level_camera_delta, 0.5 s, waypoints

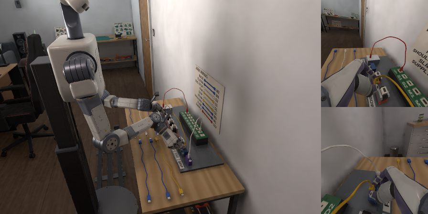R 104 772 952, 69 70 15, 20 1 -98, 5, tips 16 32 125, 16 59 126, 7 45 62, -10 43 56, -22 42 51. L -3 717 1248, 69 71 16, 22 0 -98, 5, tips 13 -33 124, 16 -60 125, 7 -45 63, -10 -43 55, -22 -42 50. Base. Camera 850, -2 48 88, 100 4 0

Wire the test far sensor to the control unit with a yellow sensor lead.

R500508499500500500495t500514496i502486495m500500500r500500500l501499501 L500500500500500500495t502489497i502510497m500500500r500500500l500500500 B500500500
